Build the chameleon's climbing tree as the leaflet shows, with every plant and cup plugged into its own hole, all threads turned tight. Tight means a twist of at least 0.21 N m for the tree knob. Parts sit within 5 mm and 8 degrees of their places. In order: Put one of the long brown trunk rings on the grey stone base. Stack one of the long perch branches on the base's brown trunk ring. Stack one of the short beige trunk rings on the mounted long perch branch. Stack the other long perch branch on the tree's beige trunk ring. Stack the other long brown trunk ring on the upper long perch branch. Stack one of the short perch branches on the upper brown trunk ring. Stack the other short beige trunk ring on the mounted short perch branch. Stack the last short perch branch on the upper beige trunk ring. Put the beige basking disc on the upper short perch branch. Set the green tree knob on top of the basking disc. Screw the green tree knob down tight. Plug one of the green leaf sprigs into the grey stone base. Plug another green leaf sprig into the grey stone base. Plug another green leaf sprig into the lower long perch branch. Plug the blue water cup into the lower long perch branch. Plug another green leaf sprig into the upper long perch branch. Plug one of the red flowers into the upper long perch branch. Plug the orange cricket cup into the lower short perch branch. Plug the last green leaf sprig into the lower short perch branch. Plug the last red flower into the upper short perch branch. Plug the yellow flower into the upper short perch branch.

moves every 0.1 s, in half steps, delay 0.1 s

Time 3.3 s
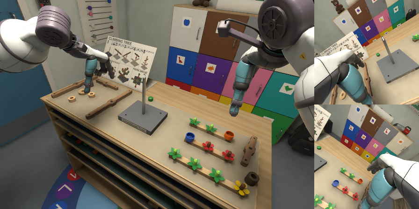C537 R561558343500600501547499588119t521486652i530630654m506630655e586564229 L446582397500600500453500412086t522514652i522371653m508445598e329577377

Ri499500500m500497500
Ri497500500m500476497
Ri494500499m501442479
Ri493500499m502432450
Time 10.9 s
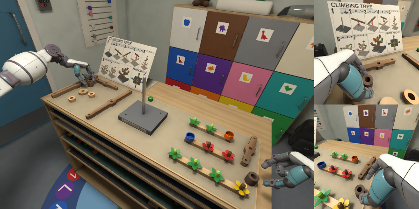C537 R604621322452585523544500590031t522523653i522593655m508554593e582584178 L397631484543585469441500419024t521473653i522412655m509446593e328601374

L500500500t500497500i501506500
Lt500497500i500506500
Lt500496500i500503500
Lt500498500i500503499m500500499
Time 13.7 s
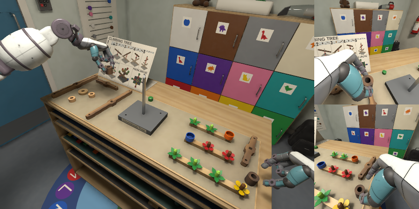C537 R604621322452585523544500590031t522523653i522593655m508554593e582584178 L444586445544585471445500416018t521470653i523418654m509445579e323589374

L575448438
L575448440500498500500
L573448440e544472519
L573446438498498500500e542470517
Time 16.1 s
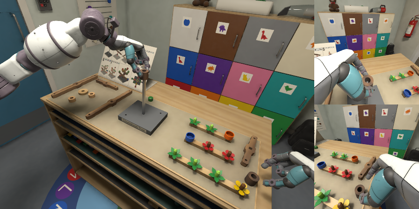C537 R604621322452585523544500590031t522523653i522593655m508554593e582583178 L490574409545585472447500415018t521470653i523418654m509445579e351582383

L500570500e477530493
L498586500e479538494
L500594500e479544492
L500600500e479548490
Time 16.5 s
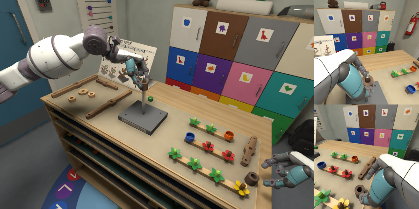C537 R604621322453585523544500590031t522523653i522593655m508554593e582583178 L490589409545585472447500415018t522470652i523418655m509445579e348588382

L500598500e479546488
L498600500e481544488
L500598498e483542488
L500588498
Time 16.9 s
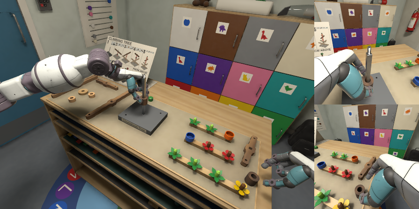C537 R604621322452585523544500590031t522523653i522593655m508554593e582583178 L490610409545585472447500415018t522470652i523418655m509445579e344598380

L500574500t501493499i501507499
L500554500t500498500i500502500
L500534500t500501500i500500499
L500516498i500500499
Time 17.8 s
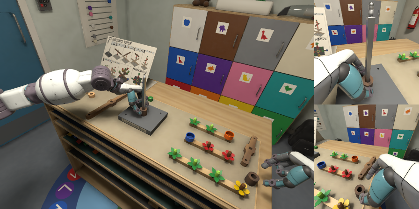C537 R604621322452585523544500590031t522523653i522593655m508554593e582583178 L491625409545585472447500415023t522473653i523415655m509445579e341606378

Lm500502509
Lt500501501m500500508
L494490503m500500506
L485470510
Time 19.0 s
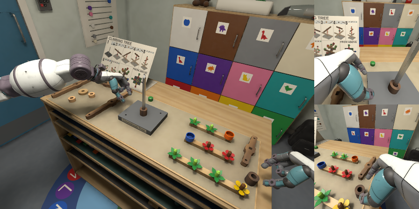C537 R604621322452585523544500590031t522523653i522593655m508554593e582584178 L465615423551584485471501404032t521478654i522406655m509445593e324599373

L408510546500462502500e447488472
L408510546500462502500
L408508546500462500500
L408508546500462500500
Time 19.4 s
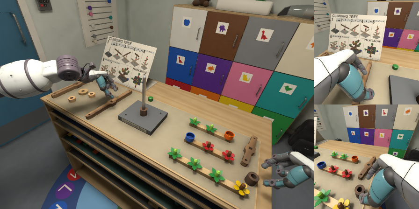C537 R604621322452585523544500590031t522523653i522593655m508554593e582584178 L446617433553585499499500400032t521478654i522406655m509445593e312597366

L408510546500462502500
L408510548500462502500t500501500e466486478
L410510549500462502500e472488481
L408508546500462502500e474490481
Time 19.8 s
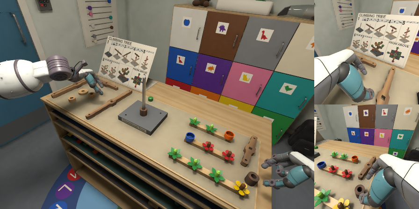C537 R604621322452585523544500590031t522523653i522593655m508554593e582584178 L426619444552584514526500403032t521478654i522406655m509445593e304595361

L411510545500462502500e478492483
L410510547500462502500
L412510549500462502500
L410510549500462502500
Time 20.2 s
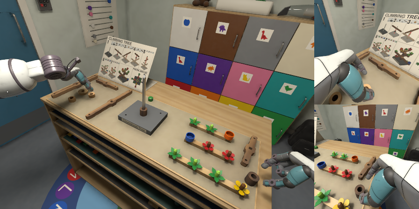C537 R604621322452585523544500590031t522523653i522593655m508554593e582583178 L407620454546585527551499414032t521478654i522406655m509445593e298593357

L410510549502462502500
L412510547502462502500e496496498
L414510547500462502500e502496502
L417508545500464500500e502496502
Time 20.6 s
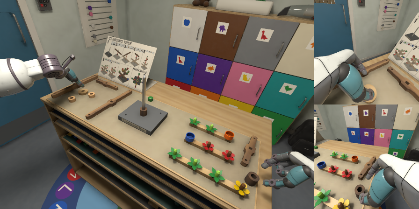C537 R604621322452585523544500590031t522523653i522593655m508554593e582583178 L388622464537585538572500431032t521478654i522406655m509445593e296593355

L429508539500470500500
L446504530500476502500
L470502519500484502500
hold
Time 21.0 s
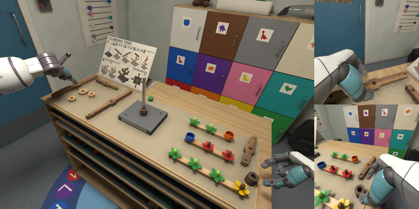C537 R604621322453585523544500590031t522523653i522593655m508554593e582584178 L374623472529585545585500447032t521478654i522406655m509445593e297593356

hold
L500500500
L500500500
L506510505
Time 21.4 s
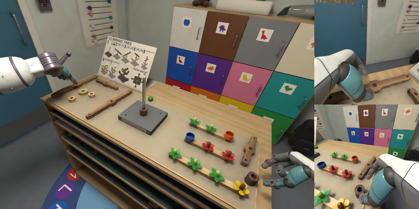C537 R604621322452585523544500590031t522523653i522593655m508554593e582584178 L373623472528585545585500448032t521478654i522406655m509445593e297593356

L515524514
L518536520
L516536520
L514532516t500495500i500504500
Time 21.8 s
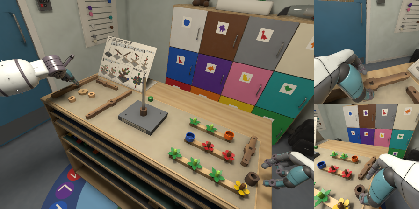C537 R604621322452585523544500590031t522523653i522593655m508554593e582584178 L376629475528585545585500448032t521478654i522406655m509445593e300595358

L511526513t500494500i500505500
L507520511i500505500
Lt500495500i501505500
Lt500495500i501505500
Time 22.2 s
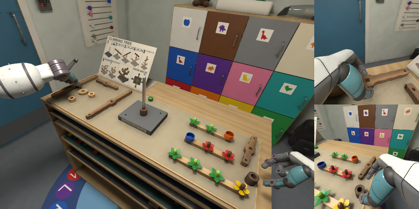C537 R604621322453585523544500590031t522523653i522593655m508554593e582584178 L378634478528585545585500448025t522473654i522411655m509445593e303598360

Lt500495500i500502500
Lt500499500i500499500
Lt500492498i501509498m500500498
Lt501483496i502518496m500501496
Lt502476493i504525493
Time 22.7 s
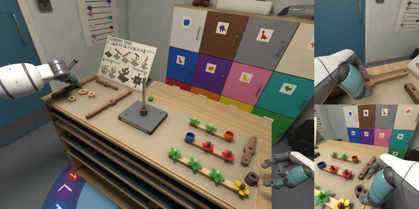C537 R604621322452585523544500590031t522523653i522593655m508554593e582584178 L378634478528585545585500448021t522470654i522412655m509445593e303598360

Lm500500496
Lt502476493i504524493m500500496
Lt502477494m500500496
Lm500500496
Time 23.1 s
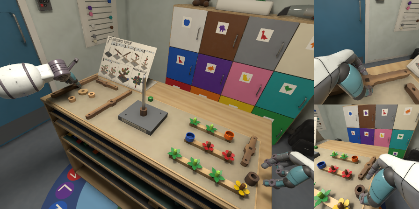C537 R604621322452585523544500590031t522523653i522593655m508554593e582584178 L378634478528585545585500448018t521468653i523414655m509446587e303598360

hold
L500486500m500500496
L500464500
L509438493500504500500t503477494m500500496e500478504
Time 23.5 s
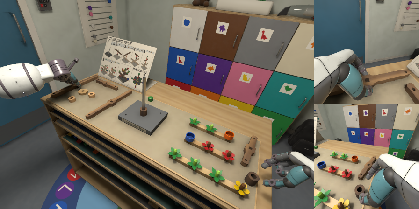C537 R604621322452585523544500590031t522523653i522593655m508554593e582584178 L378633478528585545585500448018t521468653i523414655m509446583e303598360

L526420483500512500500e498472504
L547418471500522500500
L565430461500530500500m500499499
L575442454500534500500
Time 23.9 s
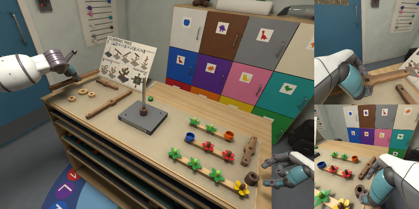C537 R604621322452585523544500590031t522523653i522593655m508554593e582584178 L383619475531585543581500441018t521468653i523414655m509446579e303594361

L580446450500536500500
L580444450500536498500e504484504
L580444450500536498500e507484507
L580446452498536500500e509484509
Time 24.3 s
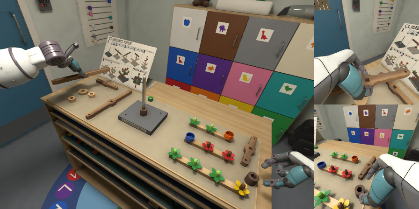C537 R604621322452585523544500590031t522523653i522593655m508554593e582584178 L400607464540585534564501423018t521468653i523414655m509445579e303591361

L582446453498538500500
L580446452498538498500
L580446452500536498500
L582446453500536498500
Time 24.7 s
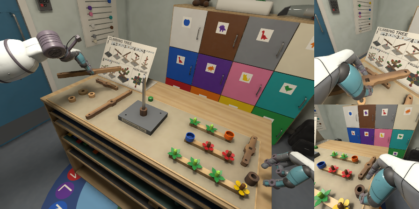C537 R604621322452585523544500590031t522523653i522593655m508554593e582584178 L417596454548585522542500409018t521468653i523414655m509445579e307589364

L582446453500536500500e532488522
L582446453498536500500e538486524
L580444452498536498500e540486524
L582446453500536498500e547490527
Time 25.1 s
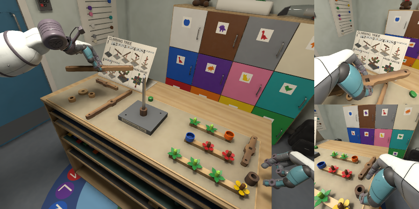C537 R604621322452585523544500590031t522523653i522593655m508554593e582583178 L434584443552585509517500401018t521468653i523414655m509445579e314587369

L582444453500536498500e551488528
L584446453500538500500e555486528
L584448453500538498500e561484529
L584454451500538498500e563488527
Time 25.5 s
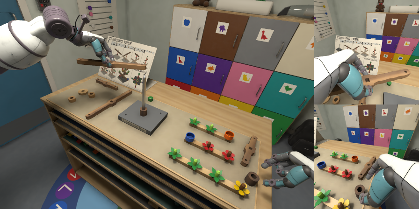C537 R604621322452585523544500590031t522523653i522593655m508554593e582583178 L451573433552585495491500400018t521468653i523414655m509445579e324584375

L586460451498536498500e566490525
L586466451500536500500e568490523
L584476453500536500500t504477494e568494521
L571484457500532498500
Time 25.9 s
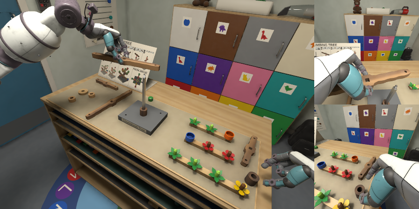C537 R604621322453585523544500590031t522523653i522593655m508554593e582583178 L469565422549585481465500406018t521468653i523414655m509445579e339581380

L554492470498522498500
L530496483500514500500
L511498493500506500500
hold
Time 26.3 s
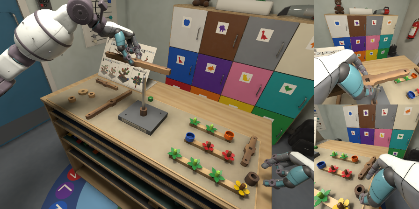C537 R604621322452585523544500590031t522523653i522593655m508554593e582583178 L481562415545585473449500414019t522469653i523414655m509445579e349581383

hold
L500500500
hold
hold
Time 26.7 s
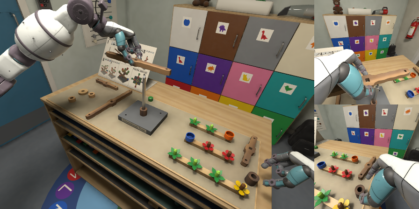C537 R604621322452585523544500590031t522523653i522593655m508554593e582583178 L481562414545585473448500414019t522469653i523414655m509445579e349581383

hold
L521502488
L541508476
L550520469
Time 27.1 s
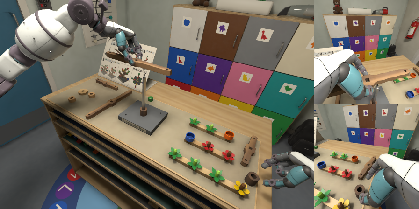C537 R603621322453585523544500590031t522523653i522593655m508554593e582583178 L482562414545585473448500414019t522469653i523414654m509445579e350581383

L543528474
L524536486e504512500
L507538495
L498538500
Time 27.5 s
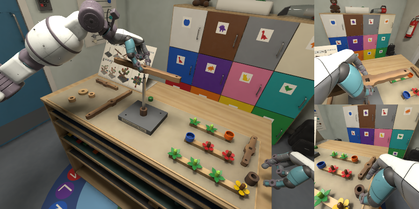C537 R604621322452585523544500590031t522523653i522593655m508554593e582583178 L491568409545585473448500414019t522469653i523414654m509445579e355583384

L498534500
L500532500
L500536500
L500552500
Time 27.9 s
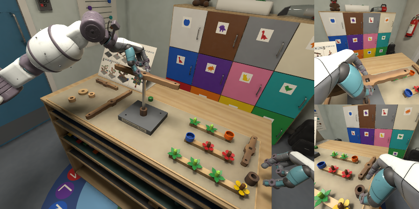C537 R604621322452585523544500590031t522523653i522593655m508554593e582583178 L490576409545585473448500414019t522469653i523414654m509445579e353587384

L500572500
L500588500e477538491
L500596500e475540489
L500600500e475544487
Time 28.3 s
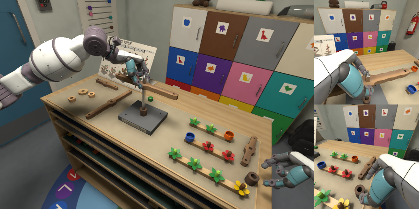C537 R604621322452585523544500590031t522523653i522593655m508554593e582584178 L490589409545585473448500414019t522469653i523415654m509445579e349594382

L500598500
L500588498
L500576500
L500554500500498500500
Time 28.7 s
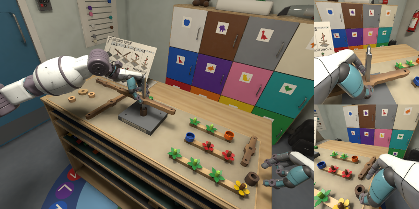C537 R604621322452585523544500590031t522523653i522593655m508554593e582584178 L490609409545585473448500414019t522469653i523415654m509445579e345603380

L500534500
L500514498
hold
L500500500
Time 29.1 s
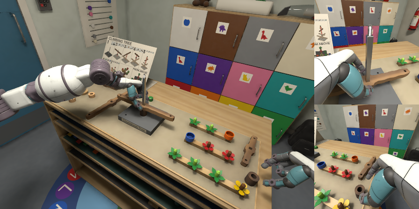C537 R604621322452585523544500590031t522523653i522593655m508554593e582584178 L490618409545585473449500414019t522469653i523415654m509445579e344607378

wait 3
L500498500
hold
hold
L500502500t501488497i501512497
L500504500t501500500i500501500
Lt500501500i500499500
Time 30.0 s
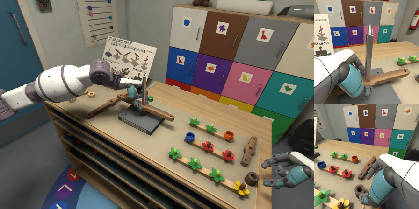C537 R604621322452585523544500590031t522523653i522593655m508554593e582584178 L490618409545585473449500414019t522469653i523414654m509445579e344607378

hold
L500502500t500500499i500499500
Lt500501500
Lt500505500i500495500m500500501
Lt500509500i499491500m500501507
Lt499507500i499493500m500500507
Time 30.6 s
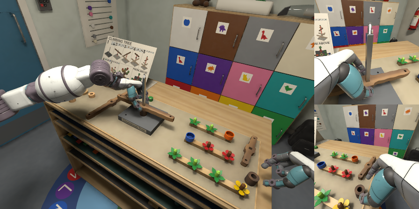C537 R604621322452585523544500590031t522523653i522593655m508554593e582584178 L490618409545585473449500414024t522472653i523411655m509445579e344608378

Li499497500m500500507
L496494502i500501500m500500507
L487478507t500499500i500501500m500500506e490482501
L476460516t500498500i500502500m499500505
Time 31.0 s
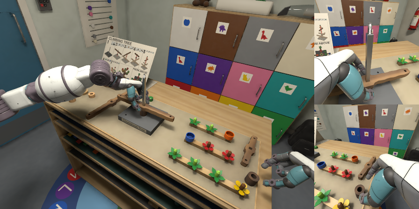C537 R604621322452585523544500590031t522523653i522593655m508554593e582584178 L490618409545585473449500414034t521479653i522405655m509445588e344608378

L463448522t500495500i500503500
L451452529500502500500t500499500i500501500
L431468539m500500501
L416486547500502500500
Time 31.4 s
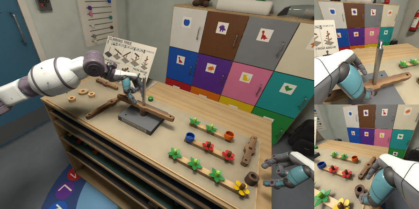C537 R604621322452585523544500590031t522523653i522593655m508554593e582583178 L483609413545585473449500414029t522476653i522407655m508445592e339602378

L408498552498504500500e432488477
L406502552e434486475
L406504552500504500500e437490473
L408506552e444494474
